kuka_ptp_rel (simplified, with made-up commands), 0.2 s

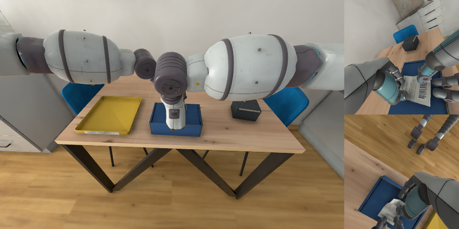R joints 133 29 -96 121 -102 85 93, 663 9 885, 80 0 -60, -60 0 -80, 23, tips 21 36 153, 30 80 155, 6 80 154. L joints -41 139 70 106 89 -38 11, 762 23 865, 4 -3 -100, -57 82 -4, 23, tips 23 -37 154, 30 -80 155, 6 -80 155. Torso joints 290. Base. Head 4 42. Camera 257 6 1247, 74 5 -67, 7 -100 0

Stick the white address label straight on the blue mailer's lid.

R: PTP_REL {A1 -0.47, A2 -0.11, A3 1.36, A4 -1.41, A5 5.64, A6 0.99, A7 -1.74}
R: GRIP(22.5)
L: PTP_REL {A1 -0.12, A2 0.01, A3 0.03, A4 -0.19, A5 0.19, A6 0.03, A7 -0.26}
L: GRIP(25.7)
L: SET_thumb({thumb_x -0.9, thumb_y 1.2, thumb_z -0.8})
